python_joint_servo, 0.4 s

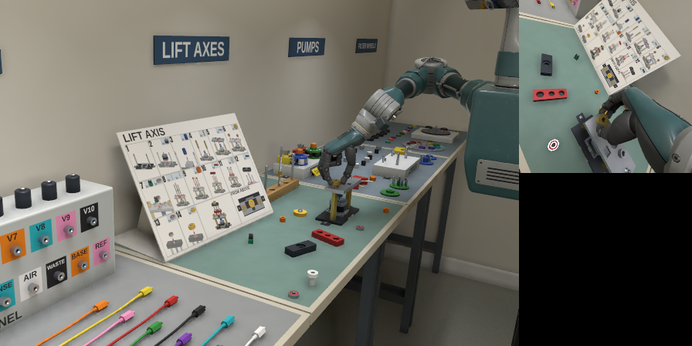R joints 104 48 -109 134 -123 60 -113, 432 -37 121, -1 -2 -100, 87 49 -2, 19, tips 16 31 124, 24 65 126, 6 65 125, -10 41 63, -21 40 57. Torso joints 695. Base. Camera -11 1234 504, 45 -85 -27, -87 -48 5
arm.servo_j([1.820, 0.830, -1.901, 2.330, -2.140, 1.051, -1.964])
arm.gripper.move(0.019)
arm.move_thumb(0.016, 0.031, 0.124)
arm.move_index(0.024, 0.065, 0.126)
arm.move_middle(0.006, 0.065, 0.125)
arm.move_ring(-0.010, 0.041, 0.063)
arm.move_little(-0.021, 0.040, 0.057)
torso.move(0.695)
base.move(0.000, 0.000, 0.000)

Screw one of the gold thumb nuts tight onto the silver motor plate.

arm.servo_j([1.912, 0.862, -2.030, 2.272, -1.987, 0.779, -2.340])
arm.gripper.move(0.003)
arm.move_thumb(0.016, 0.044, 0.120)
arm.move_index(0.023, 0.056, 0.123)
arm.move_middle(0.006, 0.059, 0.123)
arm.move_ring(-0.010, 0.041, 0.059)
arm.move_little(-0.021, 0.039, 0.054)
